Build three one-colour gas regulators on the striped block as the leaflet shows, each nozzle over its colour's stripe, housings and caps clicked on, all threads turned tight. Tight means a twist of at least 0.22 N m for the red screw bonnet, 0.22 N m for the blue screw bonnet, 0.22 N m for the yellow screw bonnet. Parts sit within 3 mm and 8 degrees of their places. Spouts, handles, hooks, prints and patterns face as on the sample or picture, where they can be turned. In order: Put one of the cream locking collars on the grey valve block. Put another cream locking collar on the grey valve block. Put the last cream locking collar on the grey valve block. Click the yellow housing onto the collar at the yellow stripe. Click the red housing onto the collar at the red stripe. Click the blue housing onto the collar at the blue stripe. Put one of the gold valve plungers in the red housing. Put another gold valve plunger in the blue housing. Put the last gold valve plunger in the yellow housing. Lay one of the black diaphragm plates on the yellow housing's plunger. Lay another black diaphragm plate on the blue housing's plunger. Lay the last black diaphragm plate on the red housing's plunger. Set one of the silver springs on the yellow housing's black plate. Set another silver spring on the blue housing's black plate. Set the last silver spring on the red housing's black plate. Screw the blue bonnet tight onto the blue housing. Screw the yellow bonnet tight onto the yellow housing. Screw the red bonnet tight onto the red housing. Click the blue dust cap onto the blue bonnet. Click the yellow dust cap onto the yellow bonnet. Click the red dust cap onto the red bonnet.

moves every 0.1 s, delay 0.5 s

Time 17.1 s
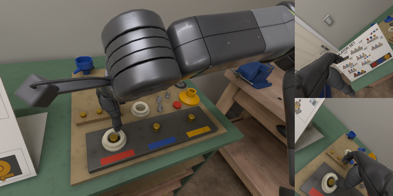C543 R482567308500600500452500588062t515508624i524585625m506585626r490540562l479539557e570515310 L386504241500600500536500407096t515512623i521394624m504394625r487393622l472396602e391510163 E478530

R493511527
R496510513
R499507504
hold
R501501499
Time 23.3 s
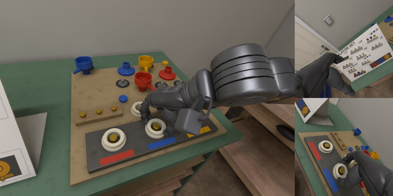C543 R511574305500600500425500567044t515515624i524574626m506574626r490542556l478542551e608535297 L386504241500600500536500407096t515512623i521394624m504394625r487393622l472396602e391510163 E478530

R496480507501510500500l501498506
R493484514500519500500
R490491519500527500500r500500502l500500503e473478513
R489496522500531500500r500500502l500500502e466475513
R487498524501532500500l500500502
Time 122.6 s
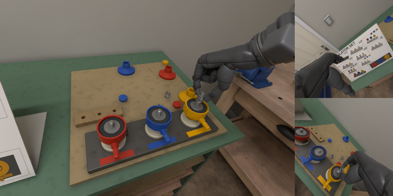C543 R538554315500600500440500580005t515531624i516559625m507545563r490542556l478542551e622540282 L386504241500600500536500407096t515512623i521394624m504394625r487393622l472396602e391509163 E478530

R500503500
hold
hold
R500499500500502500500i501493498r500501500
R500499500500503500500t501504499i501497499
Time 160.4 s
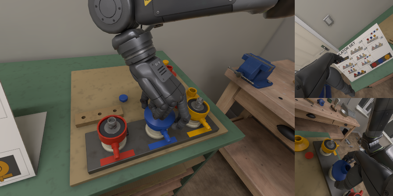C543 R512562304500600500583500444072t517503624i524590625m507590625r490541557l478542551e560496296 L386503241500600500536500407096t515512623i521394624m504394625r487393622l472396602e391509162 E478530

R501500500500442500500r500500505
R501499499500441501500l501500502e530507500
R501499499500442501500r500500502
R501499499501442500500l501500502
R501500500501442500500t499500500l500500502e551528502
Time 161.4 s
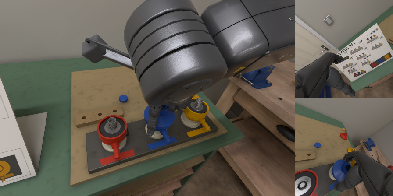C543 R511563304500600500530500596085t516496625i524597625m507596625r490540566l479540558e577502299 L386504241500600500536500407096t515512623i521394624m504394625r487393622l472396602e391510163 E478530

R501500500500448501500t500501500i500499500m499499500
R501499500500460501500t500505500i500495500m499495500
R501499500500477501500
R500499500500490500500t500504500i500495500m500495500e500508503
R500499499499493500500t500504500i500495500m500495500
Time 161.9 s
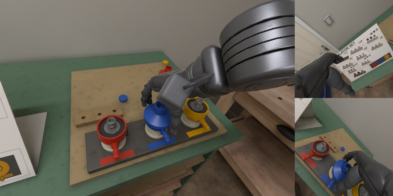C543 R511563304501600500434500575085t515496624i524597625m507596625r490540566l478540559e604523296 L386504241500600500536500407096t515512623i521394624m504394625r487393622l472396602e391510163 E478530

R500500499499494500500t500504500i500495500m500495500
R500500500500494500500t500504500i500495500m501500500
R501500499500494500500t500499500i500499500m501500500e499506503
R501499499500493500500t500508500i500496500m500496499r500500499l501500499
R501499499500493500500t501516500i500493500m500491499r500500497l501500497
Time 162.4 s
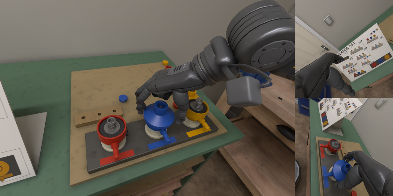C543 R511563304500600501406500535075t515502625i523591625m506591625r490540566l478540559e611534295 L386504241500600500536500407096t515512623i521394624m504394625r487393622l472396602e391510163 E478530

R501499499500493500500t501521499i499489500m500489499e498508505
R501499499500494500500r500500497e497511507
R500499499500493500500t501521499i499488500m500488499r500500497l500500498e494515508
R499499497501492499500l500500498e486523516
R498499497501492498500r500500497l500500498e478537524
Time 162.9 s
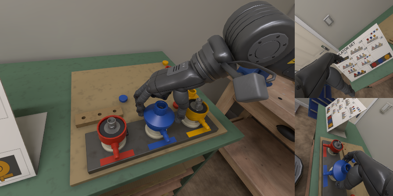C543 R511563304500600500403500524070t515504625i524589625m506589625r490540565l479540559e610537296 L386504241500600500536500407096t515512623i521394624m504394625r487393622l472396602e391510163 E478530

R500499499500494500500r500500497l500501498e472550525
R500499499500494500500e467551523
R500498498500493500500t503522499i500490500m500490499r500501498l500501498e458551522
R501499499499494500500e455549518
R502500500e468535510
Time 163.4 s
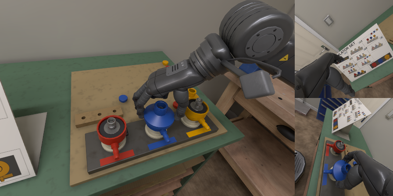C543 R511563304501600501401500511068t514505625i523588625m506588625r490540561l479540555e607544300 L386504241500600500536500407096t515512623i521394624m504394625r487393622l472396602e391510163 E478530

Rr499501499l500501498e485514504
hold
hold
Rt502519498i499487499m500487498r500501499
hold
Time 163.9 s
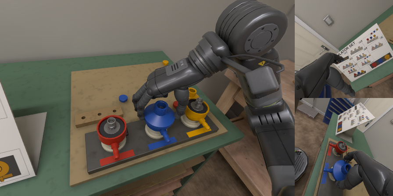C543 R511563304499600500400499501068t515505625i524587625m506588625r491540558l478541552e590569311 L386504241500600500536500407096t515512623i521394624m504394625r487393622l472396602e391510162 E478530

R500500499500499500500
hold
hold
R500499499499522500500e515484496
R500499499499544500500e522470495
R501499499500555500500t502522499i499490500m500490499r500501499e520457496
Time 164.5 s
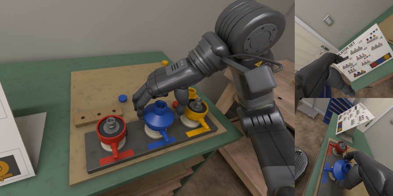C543 R511563305500600500400500501068t515507624i524589625m506589625r490542556l478542551e586572313 L386504241500600500536500407096t515512623i521394624m504394625r487393622l472396602e390510163 E478530

R501499498500556500500e510446499
R501499498500556500500e498437501
R500499498500556500500e486432502
R500499499500557500500e475427500
R501499499500557499500e468425494
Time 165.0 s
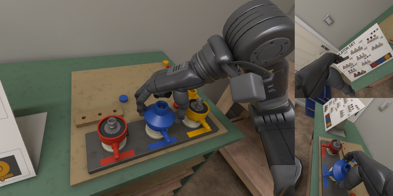C543 R511563304500600500408500539068t515505624i524587625m506588625r490542556l478542551e591567311 L386504241500600500536500407096t515512623i521394624m504394625r487393622l472396602e391510163 E478530

R501499499500556499500e463426486
R501499498500556499500e463428478
R501500498500556499500e462432470
R501499499500557500500e462444470
R501499499500558500500e464465480
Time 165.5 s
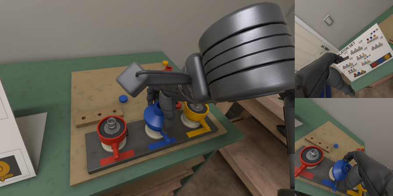C543 R511563304499600500482500598068t515506624i524588625m505588625r490543555l478542550e588536311 L386504241500600500536500407096t515512623i521394624m504394625r487393622l472396602e391509163 E478530

R502499499499555500500
R501499499499545500500e479494498
R501499499500535500500
R502499499500528500500t499520499i499488500m501489499
R502499499500527500500
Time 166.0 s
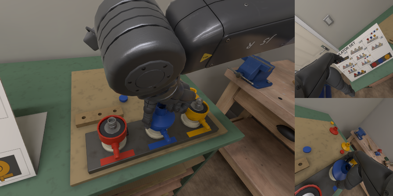C543 R511563305499600501573500568068t516506624i524589625m506588625r490543555l478542550e570502300 L386504241500600500536500407096t515512623i521394624m504394625r487393622l472396602e391510163 E478530

R501499499500527500500e495498499
R501499499500527500500
R501499499500527501500
R501500499500527501500t500516499i499492500m500492499
R501500499500527500500t500506500i500497500m500497500
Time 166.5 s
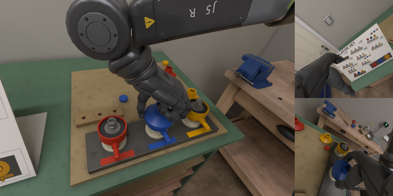C543 R512563304500600500600500505068t517505624i524588625m506588625r490543555l478542550e560497298 L386504241500600500536500407096t515512623i521394624m504394625r487393622l472396602e391510163 E478530

R501499499499525500500t500499500i500501500m500501500
R501499499500516500500t500499500i500502500m500502500
R501499499500503501500t500499500i499502500m500502500
R501499499500480501500t500498500i500502500m500502500
R502500499500460500500t500495500i500506500m500505500r500499502l500499501
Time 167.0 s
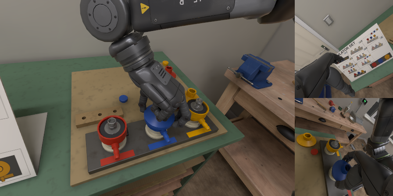C543 R512563305500600500590500457068t516505624i524588625m507588625r490543555l478542550e559497298 L386504241500600500536500407096t515512623i521394624m504394625r487393622l472396602e391510163 E478530

R501500499501449500500t499494500i500507500m500507500l501497503
R501499500500447500500t499496500r500500505l500499504e503501500
R502499500500447500500r500499504l500499503e509494493
R502499500500447500500r500499507l500499506e514492490
R501498499501448500500m499500500
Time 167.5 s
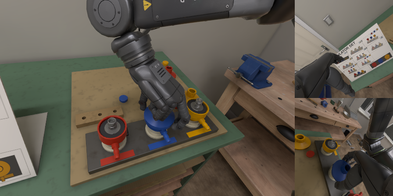C543 R511563304499600500590500457074t516502624i524591625m507591625r490543556l478542550e560498299 L386504241500600500536500407096t515512623i521394624m504394625r487393622l472396602e391510163 E478530

R501499499500447500500r500499504l501500504e529506500
R501500500500447500500
R501499500500447500500r500500501
R501499499500447500500
R502499499500447500500
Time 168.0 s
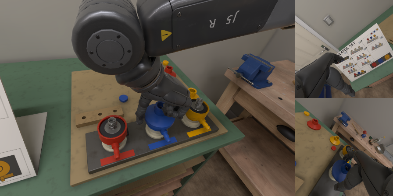C543 R512563304500600500588500547086t515496624i524597625m507597625r490541563l478539557e563497298 L386504241500600500536500407096t515512623i521394624m504394625r487393622l472396602e391510163 E478530

R502500500500447500500
R501500500500447500500e551543495
R501500500500448500500
R501499499500447501500
R501499500500447501500e530536489
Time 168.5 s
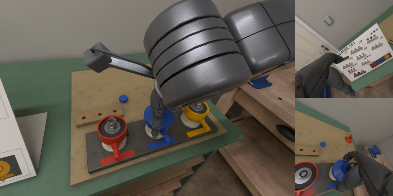C543 R511563304500600500513500599086t515496624i524597625m506597625r490540566l479539559e582505299 L386504241500600500536500407096t515512623i521394624m504394625r487393622l472396602e391510163 E478530

R501499500500450501500t500503500i500496500m500497500
R501500500500466500500t500505500i500494500m500495500
R500499500500481500500t500505500i500494500m500495500
R500499500500491500500t500505500i500494500m500495500
R500499500500494500500t500505500i500494500m500495500
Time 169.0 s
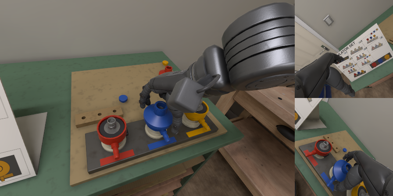C543 R511563304500600500427500569086t515496624i524597625m506597625r490540566l479539559e605527297 L386504241500600500536500407096t515512623i521394624m504394625r487393622l472396602e391510163 E478530

R501500499500494500500t500505500i500494500m500495500
R501500499500493500500t499500500i500499500m500495500
R501499499499493500500t500507501i499496501m500497500r500500499
R501499499500494500500t500516500i499492500m500494499r500500497l500500497
R500500498500493500500t501523499i499488500m500491499e495511508
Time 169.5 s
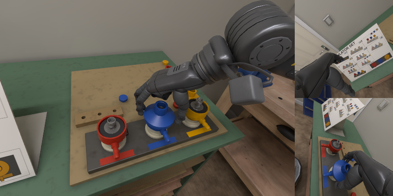C543 R511563304500600500405500530073t515503624i524590625m506591625r490540566l479539559e611534295 L386504241500600500536500407096t515512623i521394624m504394625r487393622l472396602e391510163 E478530

R500500499500493500500m500490499r500500497l501500497e491525515 Le500500499
R500500499500493499500i499488500r500500497l501501498e485536521
R499499498501493499500l501501498e478542524
R500499499500493500500r500500497l500500498e471551525
R500499500500493500500r500500497l500500498e463554525
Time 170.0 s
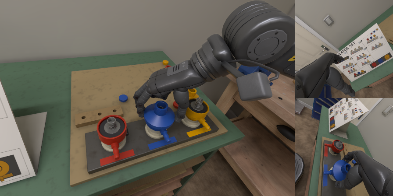C543 R511563304500600500402500519069t515505625i524588625m506589625r490540564l479539558e610536295 L386504241500600500536500407096t515512623i521394624m504394625r487393622l472396602e391510163 E478530

R500499499500493500500e455553522
R501499500500495500500r500501497l500501498e454548517
R501500500499497500500e468532509
R501500500e485513504
R501499499500500500500r499501499l500501499
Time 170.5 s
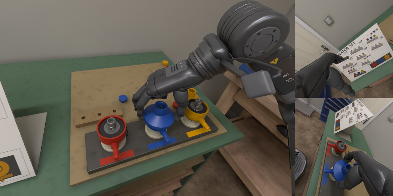C543 R511563304500600501400500507068t515505625i523587625m505588625r490540560l479540554e602554305 L386504241500600500536500407096t515512623i521394624m504394625r487393622l472396602e391510163 E478530

hold
hold
Rr500502499
hold
hold
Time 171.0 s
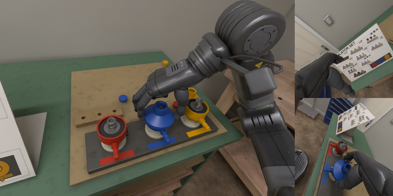C543 R511563304500600500400500501068t515505625i524588625m506588625r491541557l479541552e586572312 L386504241500600500536500407096t515512623i521394624m504394625r487393622l472396602e391510163 E478530

R501499499500508500500
R501499499500518500500
R501499500500525500500e517483496
R501499500500528501500
R501499500500529501500e513477497
R501499500500528500500e508476499
R501499499500527500500e506473500
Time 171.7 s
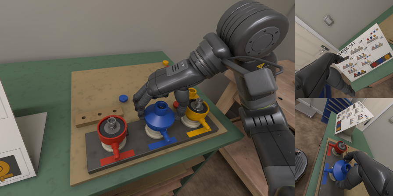C543 R512563304500600500400500508068t515505625i524588625m506588625r490543556l478542551e587572312 L386504241500600500536500407096t515512623i521394624m504394625r487393622l472396602e391510163 E478530

R501499499500527500500e503470500
R502499500500528500500e500467500
R502499500500528500500e497467501
R502500499500528500500e493468502
R502500499500527500500e490466501
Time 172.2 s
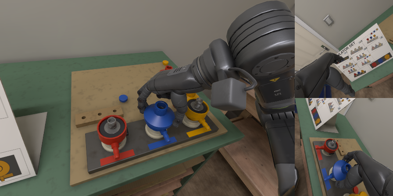C543 R511563304500600500416500554068t515505625i524588625m506588625r490543556l478542551e593562311 L386504241500600500536500407096t515512623i521394624m504394625r487393622l472396602e391510163 E478530

R502499499500528500500e488463500
R502499499500528500500e486464500
R502499499500523500500e486471500
R503499499500516500500t504521499m499489499e489480498
R502499499500495500500e503506500
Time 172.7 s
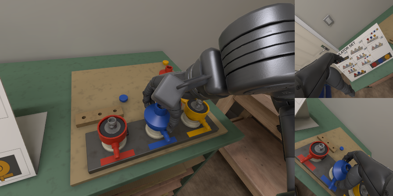C543 R511563304499600500452499587068t515506625i524588625m506589625r490543556l478542551e593546311 L386504241500600500536500407096t515512623i521394624m504394625r487393622l472396602e391510163 E478530

hold
hold
hold
hold
R501499499500505500500t499522498i499487499e497492499
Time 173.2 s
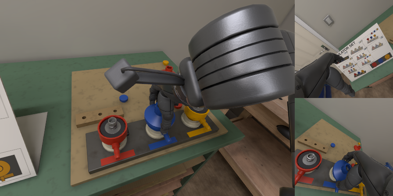C543 R511563304499600501486499599068t513506625i525588626m506589626r490543556l478542551e587530311 L386504241500600500536500407096t515512623i521394624m504394625r487393622l472396602e391509163 E478530

R501499499500511500500t499523498m501489498e494484498
R501499499500514500500t499524498e492478496
R502499499500514500500t502524498e492480496
R502499499500510500500
Rt508523498m498487498
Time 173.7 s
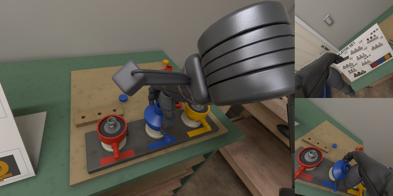C543 R511563304499600501478499597067t517506625i524588625m505588626r490543556l478542551e588533311 L386503241500600500536500407096t515512623i521394624m504394625r487393622l472396602e391509163 E478530

hold
Rt512523498
hold
R501499499500500500500
Rt512523498i496487499
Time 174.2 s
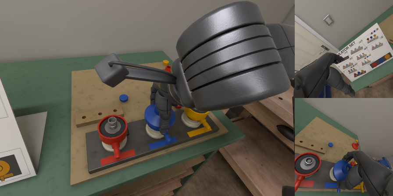C543 R511563304499600501496499600067t510506624i525587625m508590625r490543556l478542551e585525309 L386504241500600500536500407096t515512623i521394624m504394625r487393622l472396602e391509163 E478530

hold
Rt513523498
R501499499500500500500
Rt514524498
hold
hold
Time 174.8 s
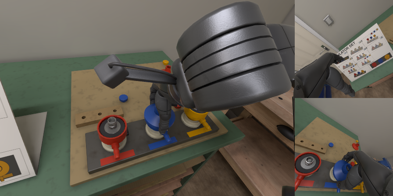C543 R511563304499600501494499600067t511506624i525587625m507589625r490543556l478542551e585525309 L386504241500600500536500407096t515512623i521394624m504394625r487393622l472396602e391509163 E478530

R502499499500500500500t510517499i498491500m499491499e505494496
R503499500500497500500t503505500i499497500m500497500e511492492
R503499499500497501500t500499500i500501500m500501500
Rt499499500i500501500m500502500
R502499500500501500500t499499500i500502500m500502500
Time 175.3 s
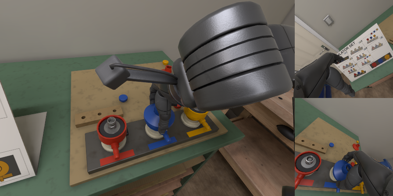C543 R511563304499600501492499600067t513506624i525587625m507589625r490543556l478542551e585526309 L386504241500600500536500407096t515512623i521394624m504394625r487393622l472396602e391509163 E478530

Rt499498500i500502500m500502500
Rt500494500i499507500m500506500r500499502l500499501
R501497499500499500500t501492500r500498504l501498503
R501490499500490500500t502495500m500503500r500496505l500499503e512495491
R500481500500480500500r500498506l501499505e523498487
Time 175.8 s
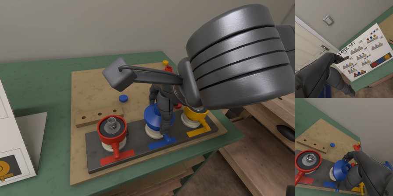C543 R511563304498600501488499599072t513504624i525590625m507591625r490543556l478542551e589524307 L386504241500600500536500407096t515512623i521394624m504394625r487393622l472396602e391510163 E478530

R501474500500474501500r500500504l500499504e526504486
R503472501500475501500t501503500i500496500m499497500r500500505l501499505
R511477511500484500500t501509500i500490500m499492500r500500503
R520485522500493500500t500512500i500487500m500488500
R529493533t500512500i500487500m500488500
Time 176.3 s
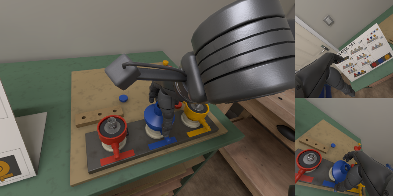C543 R511561304499600500480499598085t514496624i524597625m507597625r490540560l478540554e590523306 L386504241500600500536500407096t515512623i521394624m504394625r487393622l472396602e391510163 E478530

R535498539500500500500t500512500i500488500m500488500
R538501542t500510500i500494500m500495500
R539503543t500503500i500496500m500495500e525519481
R539505543501499499500t500502500m500496500
R537508541t500501500m500498500
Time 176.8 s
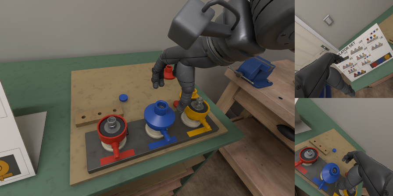C543 R517550310499600500452499588065t515506624i524585625m506587625r490540566l479539560e602527300 L386503241500600500536500407096t515512623i521394624m504394625r487393622l472396602e391509163 E478530

R531520535t501510499i499495500m500495499r500500498l500500498
R525531528500500499500t500501500i500499500m500499500r500500501l499500500
R515534516i500501500r500500501l500500501
R506530506t499497500l500500501
R500519500m500501500
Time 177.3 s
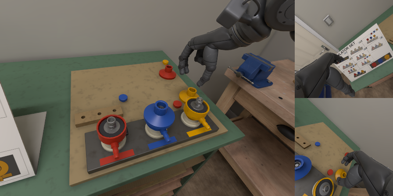C543 R536551332499600500451500587046t515516624i524576625m506577625r490540566l479539560e614538292 L386503241500600500536500407096t515512623i521394624m504394625r487393622l472396602e391509163 E478530

R500511499
hold
hold
hold
hold
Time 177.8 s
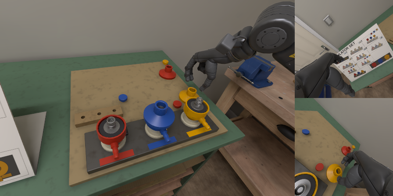C543 R544566342500600499451501587042t515518624i524576625m506575625r490540566l478539560e620546286 L386503241500600500536500407096t515512623i521394624m504394625r487393622l472396602e391509163 E478530

hold
R499499500
R498499499
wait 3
R501505500
R501511500t500502500i500498500m500497500
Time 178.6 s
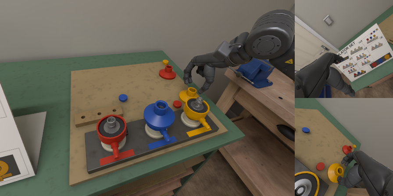C543 R544568342500600500451500587043t515518624i524576625m506576625r490540566l478539560e621547285 L386503241500600500536500407096t515512623i521394624m504394625r487393622l472396602e391509163 E478530

R501514500t500505500i500495500m500495500
R500512499
R500507499t500504500i500495500m500495500
Rt500503500i500496500m500495500
Rt500503500i500496500m500495500
Rt500503500i500496500m500495500
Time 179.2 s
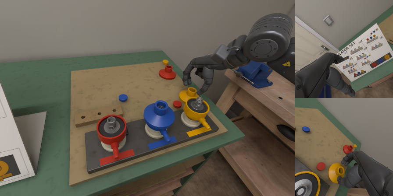C543 R544570342500600500451500587042t515518624i524576625m506575625r490540566l478539560e621548285 L386503241500600500536500407096t515512623i521394624m504394625r487393622l472396602e391509163 E478530

Rt500503500i500496500m500495500
Rt500499500i500496500m500500499
Ri500495500m500501499
Ri500498500
Rt501506499m500497500r500500499
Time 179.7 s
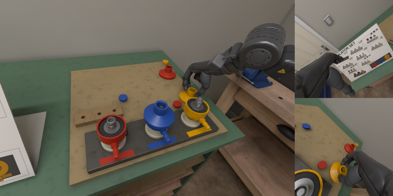C543 R544573342500600500451500587028t515524624i524568625m506568625r490540566l478539560e622549284 L386503241500600500536500407096t515512623i521394624m504394625r487393622l472396602e391509163 E478530

Rt501509499m500495500r500500497l501500497
Rt501508499
R500500500i499498499r500500497
Rt500507498i499496498m500496498r500500497l500500497
Rt500509498m500495498r500500497
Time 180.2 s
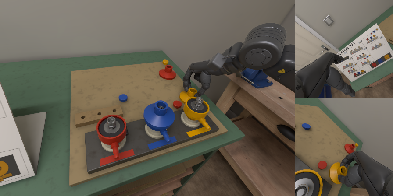C543 R544573342500600500451500587027t515523624i524563626m506567625r490540566l478539560e622549284 L386503241500600500536500407096t515512623i521394624m504394625r487393622l472396602e391509163 E478530

Ri499496499r500500497
Rr500500497l501501498
Rl501501498
hold
Ri500497499r500501498l500501498
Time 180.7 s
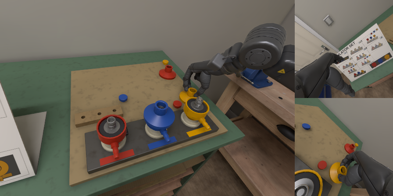C543 R544573342500600500451500587024t515526624i524564625m506565625r490540562l479539556e622549284 L386503241500600500536500407096t515512623i521394624m504394625r487393622l472396602e391509163 E478530

R501500500
hold
Rr499501499l500501499
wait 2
R500494500r500502499
R500487500500498500500
